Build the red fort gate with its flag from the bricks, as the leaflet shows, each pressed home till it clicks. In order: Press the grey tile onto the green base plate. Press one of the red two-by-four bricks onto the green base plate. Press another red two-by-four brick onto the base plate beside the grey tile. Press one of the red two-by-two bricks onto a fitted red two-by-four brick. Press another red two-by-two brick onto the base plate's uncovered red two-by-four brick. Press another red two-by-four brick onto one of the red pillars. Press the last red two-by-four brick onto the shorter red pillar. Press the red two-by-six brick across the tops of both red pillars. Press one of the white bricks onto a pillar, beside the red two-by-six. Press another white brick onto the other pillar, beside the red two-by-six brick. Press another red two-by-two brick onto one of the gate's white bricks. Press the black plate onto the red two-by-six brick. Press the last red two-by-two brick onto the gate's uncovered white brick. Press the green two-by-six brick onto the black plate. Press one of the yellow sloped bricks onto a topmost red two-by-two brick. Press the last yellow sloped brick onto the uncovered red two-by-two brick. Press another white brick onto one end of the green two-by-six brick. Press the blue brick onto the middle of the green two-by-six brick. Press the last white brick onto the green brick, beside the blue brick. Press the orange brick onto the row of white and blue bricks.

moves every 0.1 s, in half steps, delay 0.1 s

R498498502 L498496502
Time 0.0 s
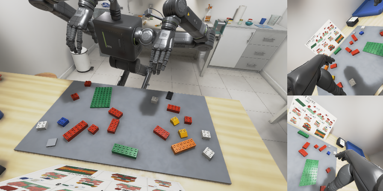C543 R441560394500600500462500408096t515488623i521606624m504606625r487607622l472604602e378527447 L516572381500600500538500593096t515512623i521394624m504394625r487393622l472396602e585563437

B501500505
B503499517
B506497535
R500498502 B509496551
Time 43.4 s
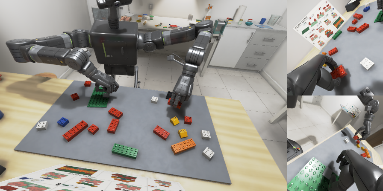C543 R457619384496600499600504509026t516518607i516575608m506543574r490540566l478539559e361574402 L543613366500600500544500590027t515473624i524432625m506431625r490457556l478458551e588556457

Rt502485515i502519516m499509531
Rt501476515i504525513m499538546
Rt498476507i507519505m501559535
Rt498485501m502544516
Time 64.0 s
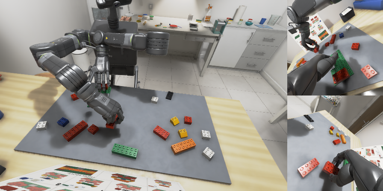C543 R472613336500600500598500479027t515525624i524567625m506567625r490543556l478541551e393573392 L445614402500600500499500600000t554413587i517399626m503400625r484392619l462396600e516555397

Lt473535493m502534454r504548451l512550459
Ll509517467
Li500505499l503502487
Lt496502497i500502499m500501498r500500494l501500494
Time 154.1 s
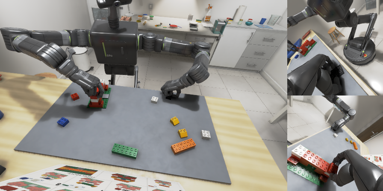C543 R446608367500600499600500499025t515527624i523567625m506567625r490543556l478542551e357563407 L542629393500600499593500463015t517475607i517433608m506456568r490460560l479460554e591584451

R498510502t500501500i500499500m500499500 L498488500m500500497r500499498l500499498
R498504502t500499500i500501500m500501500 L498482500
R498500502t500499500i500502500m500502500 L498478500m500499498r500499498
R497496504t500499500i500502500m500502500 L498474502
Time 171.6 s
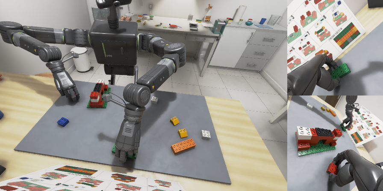C543 R413623380500600500565500424026t515526624i524567625m506567625r490540564l479539557e329566437 L487623309501600500523500597026t515473624i523432625m506432625r491460562l479460556e539568397

R509444507500492500500t502522493m500489496r500500497l501500498 L502444502t502479494i499513497m500510497r500500497l500500498
R520434515500484500500t502520494i499489497m500490497r500500497l500500498 L499448504t502481494i499511497m500509497l500500498
R537432525500472502500t501518495i499490498m499492497r500500497l500500498 L502464502t502483495i499510497m500508497r499500497l500499498
R554432534500458502500t501517496i499491498l500500498e525462477 Lt502486497i499509498m500507498l500499498
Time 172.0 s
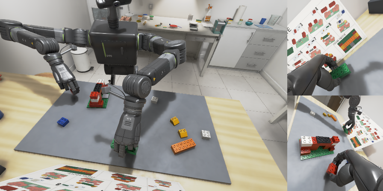C543 R416612382500600500570500429026t515526624i524567625m506567625r490540560l479540554e329564437 L487613309501600500523500597026t515473624i524432625m506432625r491460559l479460553e538564398

R567438542500448500500t501516496m500493497r500501498l500501498 L502498502t502487497i499508498m500506498r500499498
R574444545500442500500t501514497i499492498m500493498l500501498 Lt502487497l500499499
R574462549500442500500t501513497i499493498m500494498r499501498 Lt501488497i499507498m499505499r500499499l500499499
R574476549502440500500r499501499l500501499 Lr499499499
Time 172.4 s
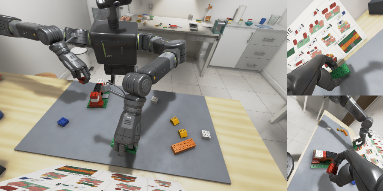C543 R429601390499600499591500459027t515525624i524567625m506567625r491541558l479541552e335557432 L487613309501600500523500597027t515474624i524433625m507432625r490459557l478459552e538564398

R568496546502446498500t501512497i499494498m500495498
R561510539500452498500r500502499e543500452 Lm500505498r500498499
R544524531500464498500 Lt502487497
R529528520500476500500t501514496i499493498m500494498
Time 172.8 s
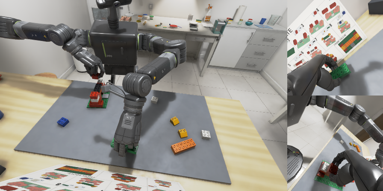C543 R442601398500600500600500494027t515525624i523567625m506567625r490542556l478542551e343556421 L487613309501600500523500597027t515474624i524433625m506432625r490457556l478458551e538564398

R514520512500488500500t501516496i499492498m500493498 Lm500506498
R505508505t501517495i499491498m500492497 Lt501486496i498508498
Rt501518495i499490498m499491497
R500498502 Li499508498
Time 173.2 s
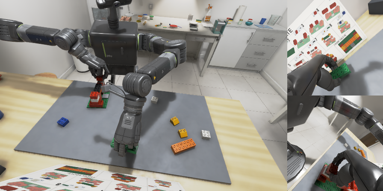C543 R445605399500600500600500502026t515526624i523567625m507567625r490543556l478542551e347557417 L487613309501600500523500597027t515474624i523432625m506432625r490457556l478458551e538564398

Lt502484496i499509498m500507498
R500500502t501517496i499491498m500492498 Lt502483496i499510498
R500506502t501516496i499492498
R500510502t501515497
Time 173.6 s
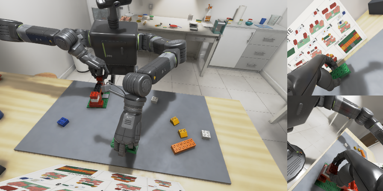C543 R445605399500600500600500502026t514526624i523567625m506567625r490543556l478542551e347557417 L487613309501600500523500597027t515474624i524432626m507432625r490457556l478458551e538564398

R500508502t501514497i499493498m500493498 Lt502485496i499509497m499506498
R500508502t503525492i499487496m499488495r500500501 Lt502487497i499508498
R500510502t505538483i498481493m499482491l500500501 Lt501488497i499507498m499505498
R500512502t506542480i497479492m499480490 Lt501489497
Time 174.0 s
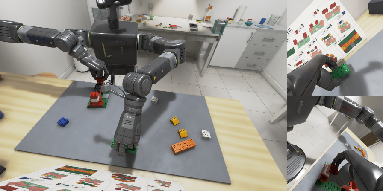C543 R445607400500600500600500502026t514526624i524566625m506567625r490543557l478542551e346558417 L487613309501600500523500597027t515474624i524432625m506432625r490457556l478458551e538564398

R500518502t506543480i497478492m499479491r500500499l501500500
R500522502l500500499 Lt501487497
R500520502m499480491 Lt502484496i499508498m500506498
R500522502 Lt502483495i499509497
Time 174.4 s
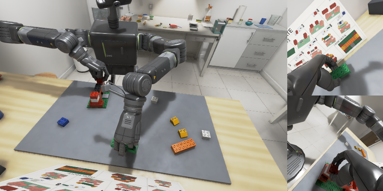C543 R445608399501600499600499501025t514526624i524566625m506566624r490543556l478542551e346559417 L487613310501600500523500597027t515474624i523433625m506432625r490457556l478458551e538564398

hold
Lt501483496
Lt501482495i499510498m500507498
Lt502481495i499511498m500508498
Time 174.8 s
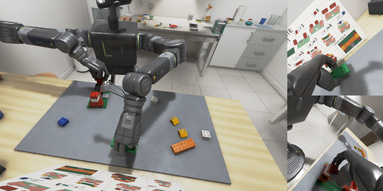C543 R445608399501600499600499501025t515526624i524566625m506566624r490543556l478542551e346559417 L487613309501600500523500597027t515474624i524433625m506432625r490457556l478458551e538564398

Rt504534487i497484495m499485494 Li499511497
R500514502t501512497i499494498m500495498 Lt502482495
R500506502t500499500i500501500m500501500 Lt502484496i499509498m500507498
R500502502t500499500 Lt502485496m500506498
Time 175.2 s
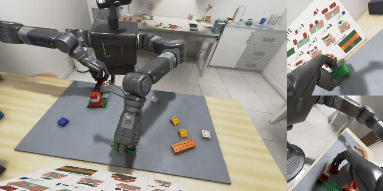C543 R445608399500600499600500501026t514525624i524566625m506567624r490543556l478542551e346559417 L487613309501600500523500597026t515474624i524433625m506432625r490457556l478458551e538564398

R500498502t500499500i500502500m500501500 Lt501486497i499508498
R499496504t500499500i500502500m500502500 Lt501487497m499505498
R499492504t500494499i500506500m500506500r500499501l500499501 Lt501488497i499507498
R501486504t500492500i500508501m500510501r500497503 Lt501489497m500504498
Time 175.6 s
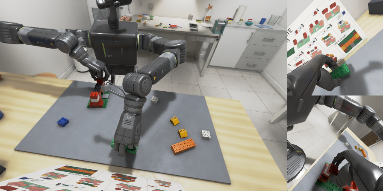C543 R445608399500600500600500502032t515523624i524569625m506569624r490543556l478542551e346559417 L487613309501600500523500597027t515474624i524433625m506432625r490457556l478458551e538564398

R502476502t500495500i500506500m500507501r500498506l501498505e504488503 Lm500504499
R502468502m500502501l501499504e503484505 Lt502487497e496494501
R500464500r500500503e501486504 L499496504t502484496i499508498m500506498
R495462489500502500500r500500502l500500502e499490504 L492486513500506502500
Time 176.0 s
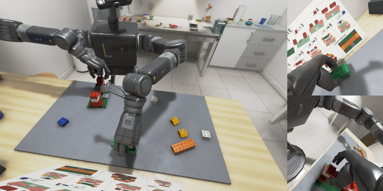C543 R445603400500600500600500502045t514516624i524576625m506577625r490540562l478540555e346557418 L487613309501600500523500597027t515474624i524433625m506432625r490457556l478458551e538564398

R487466476500506500500t501501500r500500502e501492504 L484486530500514500500
R479468452500510500500r500500502l500500502 L472476553500526500500
R469470435500514500500r500500502 L459468573500536500500
R461478420500516500500r500500502l501500502 L449462590500544502500
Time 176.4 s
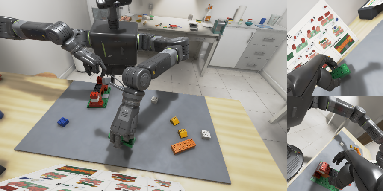C543 R442597393500600500600500497044t515517624i524576625m506576625r490540564l478539558e346555419 L483609317500600500535500594027t515474624i524433625m507432625r490457556l478458551e541561400

R456484411500518500500e498508498 L443462599500548500500
R455494405500520500500e501510494 L441460605500552500500
R455502405498520500500e505510491 L441460605502554500500
R455518405498520500500e506518487 L441466605502554500500
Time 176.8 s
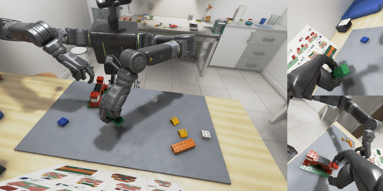C543 R433594375501600500599500484044t515517624i524576625m506576625r490540566l479539559e345557419 L472602336500600499564501577027t515474624i524433625m507432625r490457556l478458551e548558404

R455530405500520502500e510516483 L441470603502552500500
R455544405500520502500e513522480 L439474604502552500500
R457556407498518500500e513528478 L441478605502552500500
R460566413498518500500 L441488605502552502500
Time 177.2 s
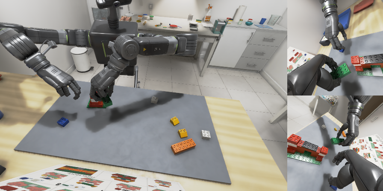C543 R423601355500600501596500471044t515517624i524576625m506576625r490540566l479539559e347561416 L461596357500600500587500549027t515474624i524433625m507432625r490457556l478458551e550557405

R465568422498516500500 L439498604502552502500
R476560444498512500500 L444506595502550500500e480510485
R483548463498508502500 L451510586500544500500
R492526483 L465516564500532500500
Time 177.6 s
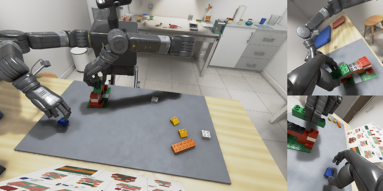C543 R417615341501600500592499461044t515517624i524576625m506576625r490540566l479539559e349568412 L449596376500600500599500516027t515474624i524433625m507432625r490457556l478458551e547559403

R499506496 L477520545502522500500
L491516523
R502498502500500500500
L502500502500500502500
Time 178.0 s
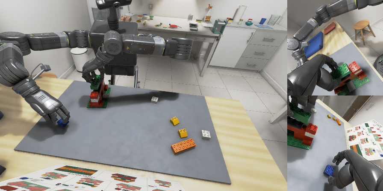C543 R416617339500600500592500460044t515517624i524576625m506576625r490540566l479539559e349570411 L445600384500600500600500503027t515474624i524433625m507432625r490457556l478458551e544561401

hold
hold
R504506503e502500500 L500500500496496499500
R504518503e502500500 L500504498492494499500
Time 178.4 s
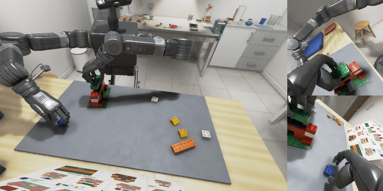C543 R416617339500600500592500460044t515517624i524576625m506576625r490540566l479539559e349570411 L445600384499600500600501503027t515474624i524433625m507432625r490457556l478458551e545561401

R504526503e502508498 L500508500492496499500
R502526502t500502501i500498501m500497500 L502514502492498499500
R502520502t500508501i500492501m500495500 L501510506
R500512502t500505500i500495500m500495500 L501504510
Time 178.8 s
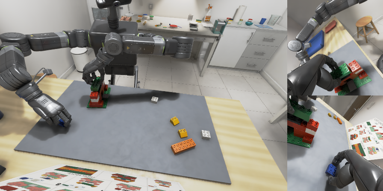C543 R416622339500600500592500460041t515518625i524575626m506575625r490540566l479539559e350571410 L445602384500600495600500505027t515474624i524433625m507432625r490457556l478458551e545560402

R502504502t500506500i500493500m500495500
Rt500502500i500498500m500498500 L501498504504500501500t503485496
R502498502t500510498i499494499m500496499r500500499 L502498502506500501500
Rt501520494i498489497m500492497r500500497l500500498 L502502500508500501500
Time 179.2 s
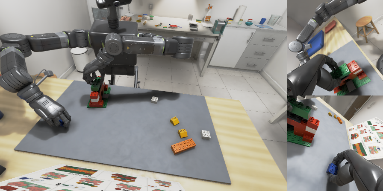C543 R416623339500600500592500460030t515524625i524569626m506570625r490540566l479539559e350572410 L445603385500600496600500505027t516474624i524433625m507432625r490457556l478458551e545560402

Rt502524492i498487496m499489496 L502504500508500501500
R500494502t502520494i499488497m499491497r500500497l501500497 L502508502
R502476502m500490497r500500497 L502508502
R502456502t502518495r500500497l501501498 L502506502
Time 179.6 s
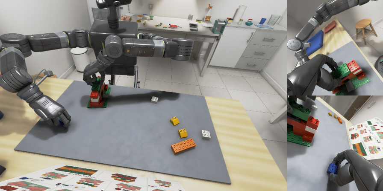C543 R416623339500600500592500460026t515527624i524568626m506569625r490540562l479539556e349572410 L445604385500600500600500505027t516474624i524433625m507432625r490457556l478458551e545562401

R502444502t502516495i498489497m500492497r500500497l500500498
R502446502t502514497i498491498m499493498r500500497l500500498
R502466502t502513497i499492498m499494498l500500498
R502484502t502513497r500501498l500501498 Li498509497
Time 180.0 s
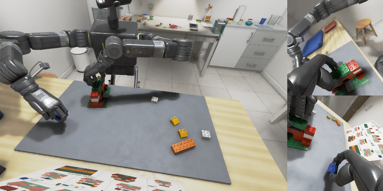C543 R416613339500600500592500460027t515526624i524567626m506568625r491540559l479540554e350569411 L445605385500600500600500505027t516474624i524433625m507432625r490457556l478458551e545562401

Rt502512497i499493498m500495498l500501498
hold
Rm500496499r499501499l500501499 Lt501482495i499510497m499506498
Rt501512497 L500502502t503471490i498516495m499512496r500500501
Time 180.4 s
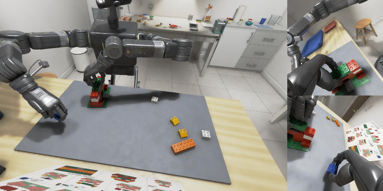C543 R416613339500600500592500460027t515526624i524568625m506568625r491541557l479541551e350568411 L445605385500600500600500505027t516474624i523433625m507432625r490457556l478458551e545562401

Rt501513497m500495499r499501499 L500508502t505459481i497522492m499518492
L502514502t505459481i497523492m499518492
L502520502t505459481r500500499
L502526502m499518493
